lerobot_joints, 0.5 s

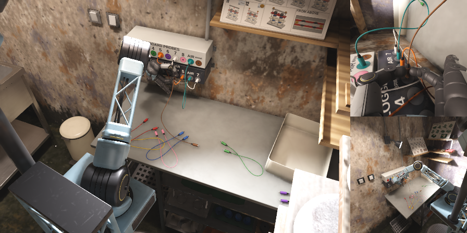R joints -19 57 23 79 -83 93 -38, 834 196 239, 38 -84 -38, -8 38 -92, 4, tips 0 -16 156, 30 102 174, 0 11 159, -30 94 176. Torso joints 595. Base. Camera -250 -486 1239, 59 37 -72, 52 -85 -2
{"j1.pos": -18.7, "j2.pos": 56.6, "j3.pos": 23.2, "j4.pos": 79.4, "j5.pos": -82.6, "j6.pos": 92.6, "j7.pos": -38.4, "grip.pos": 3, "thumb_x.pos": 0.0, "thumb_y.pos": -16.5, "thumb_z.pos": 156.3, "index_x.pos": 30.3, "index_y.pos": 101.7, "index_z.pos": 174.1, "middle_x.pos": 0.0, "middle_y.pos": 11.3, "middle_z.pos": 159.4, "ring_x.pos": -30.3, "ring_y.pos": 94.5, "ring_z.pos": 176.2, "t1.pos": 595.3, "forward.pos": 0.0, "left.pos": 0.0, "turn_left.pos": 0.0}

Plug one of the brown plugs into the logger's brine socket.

{"j1.pos": -18.7, "j2.pos": 56.9, "j3.pos": 23.2, "j4.pos": 78.7, "j5.pos": -82.1, "j6.pos": 92.9, "j7.pos": -38.4, "grip.pos": 15, "thumb_x.pos": 0.0, "thumb_y.pos": -25.0, "thumb_z.pos": 158.3, "index_x.pos": 30.3, "index_y.pos": 125.3, "index_z.pos": 156.4, "middle_x.pos": 0.0, "middle_y.pos": 22.1, "middle_z.pos": 160.0, "ring_x.pos": -30.3, "ring_y.pos": 126.7, "ring_z.pos": 154.7, "t1.pos": 595.3, "forward.pos": 0.0, "left.pos": 0.0, "turn_left.pos": 0.0}
